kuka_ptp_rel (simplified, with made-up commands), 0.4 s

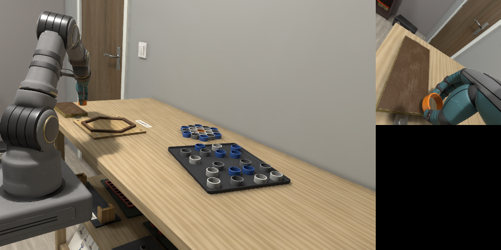R joints -46 26 15 88 -11 30 5, 343 469 64, 0 0 -100, 51 86 0, 26, tips 13 20 104, 18 58 105, 3 59 105. Torso joints 445. Base. Camera -85 -771 374, 60 75 -28, 79 -60 10

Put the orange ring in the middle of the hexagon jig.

PTP_REL {A1 4.95, A2 -2.39, A3 -2.42, A4 6.56, A5 1.30, A6 -4.58, A7 0.01}
GRIP(10.4)
